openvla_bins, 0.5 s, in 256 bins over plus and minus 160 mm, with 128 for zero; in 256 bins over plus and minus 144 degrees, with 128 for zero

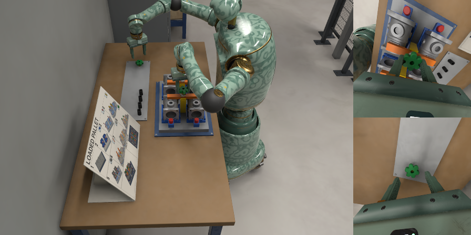R -228 -380 1794, 0 69 72, -87 36 -34, 66. L 32 -137 1441, 0 70 71, -98 14 -14, 43. Base. Camera 1104, 0 -70 -72

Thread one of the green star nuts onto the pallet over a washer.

128 128 128 128 128 128 152 128 128 128 128 167 168 77 128 128 128
